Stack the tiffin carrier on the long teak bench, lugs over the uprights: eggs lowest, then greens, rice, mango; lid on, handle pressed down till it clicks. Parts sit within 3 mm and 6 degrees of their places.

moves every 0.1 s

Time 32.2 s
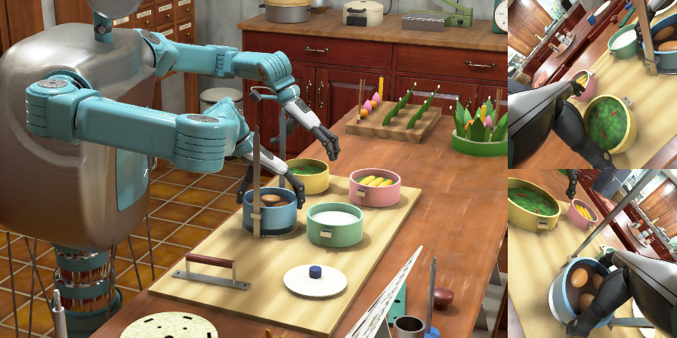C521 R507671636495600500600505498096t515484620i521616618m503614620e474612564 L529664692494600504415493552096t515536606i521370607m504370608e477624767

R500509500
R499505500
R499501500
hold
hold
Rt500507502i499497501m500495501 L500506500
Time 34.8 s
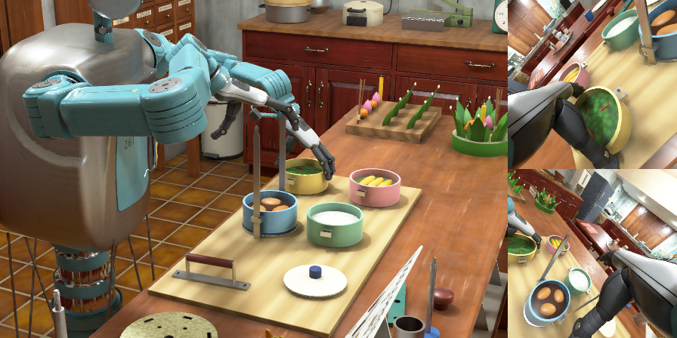C521 R500628624516598509599484498096t515464606i521630607m504631608e463592547 L529676692494600504415493552096t515520619i521378614m504382618e475628767

R514466463502499494500 Lt501496501i500506503m500504501
R515469461502499493500 Lt501489503i500510504m500506501
R517475458503499493500e463503468 Lt501484505i500511505m500507502
R518484454503499493500e460509469 Lt500486504m500506502
R519492452503499493500e459515471 Lm500507502
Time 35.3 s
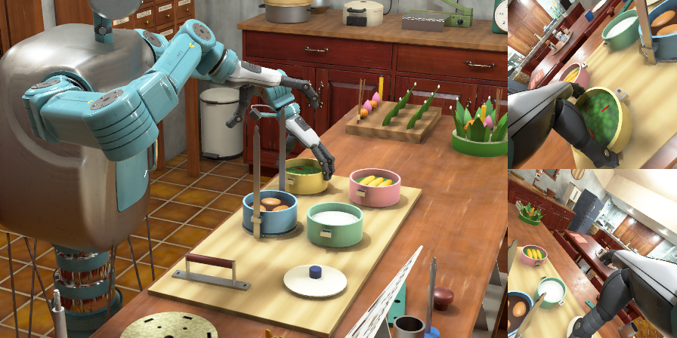C521 R509613602528595514596472500096t515464606i521630607m504631608e444593529 L529675692494600504415493552096t515516620i521383616m504384619e475628767

R519501451503499493500 Lt500487504i499509504
R519507452503499493500 Lm500508502
R518510453502499493500 Li499510504
R517511456502500493500
R514509465502500495500
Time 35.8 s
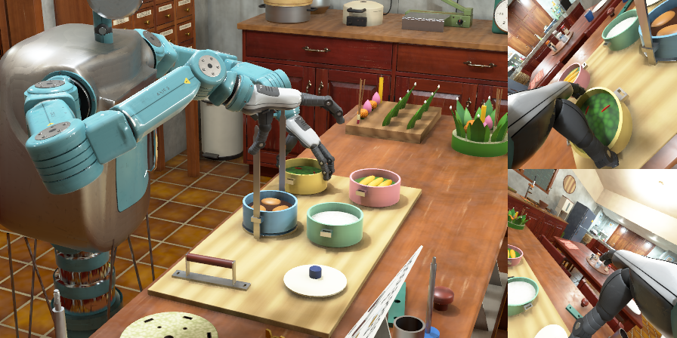C521 R519616577539590519592460500096t515464606i521630607m504631608e425602520 L529675692494600504415493552096t515516620i521384617m503385620e475628767

R510506474502500496500
R506504484
R503502490500500499500
R502502495
R501501498
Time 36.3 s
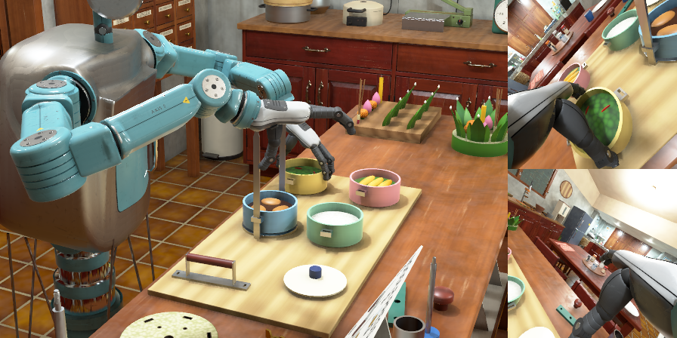C521 R522618568543588520590456500096t515464606i521630607m504631608e421604519 L529675692494600504415493552096t515516620i521384617m503385620e475628767

R501500499
hold
R500500500
hold
L500499500
L500494500
